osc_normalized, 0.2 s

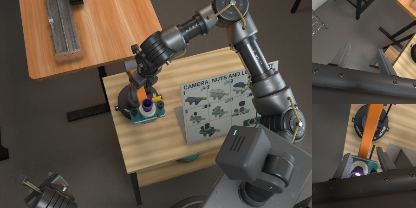R 551 -190 308, 22 -3 -97, -14 -99 -1, 56. L 548 293 356, 64 -7 -77, -10 -99 0, 60. Base. Camera 125 286 1308, 29 -39 -87, -79 -61 0

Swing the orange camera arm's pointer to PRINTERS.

[0.093, -0.055, -0.153, 0.056, 0.175, -0.379, -0.03, 0.000, 0.000, 0.000, 0.000, 0.000, 0.000, -0.09, 0.000, 0.000, 0.000]
